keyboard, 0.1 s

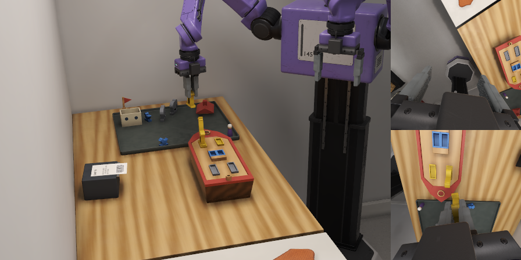R -43 657 1792, -1 100 0, -91 -1 -42, 15. L 355 493 1411, 0 100 0, -87 0 49, 94. Base. Camera 1739, -2 41 91, 100 4 0

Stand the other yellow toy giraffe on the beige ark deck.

R> d20 f11 s6 e3 x15
